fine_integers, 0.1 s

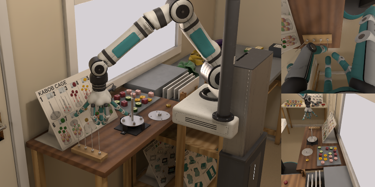R 421 389 1050, -1 -1 -100, -58 82 0, 21, tips 0 -19 146, 110 -35 132, 11 15 146, -11 15 146, -110 -35 132. Base. Camera -640 1687 1918, 50 -76 -41, -84 -55 0
42068,38860,105012,9449,-29862,116,2136,0,-1867,14593,11017,-3544,13175,1104,1505,14602,-1106,1508,14599,-11017,-3544,13175,0,0,0

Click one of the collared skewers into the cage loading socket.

42178,40614,103540,9635,-29883,28,2226,0,-1906,14609,11372,-3651,12811,1141,1574,14629,-1140,1579,14627,-11372,-3652,12811,5,0,0
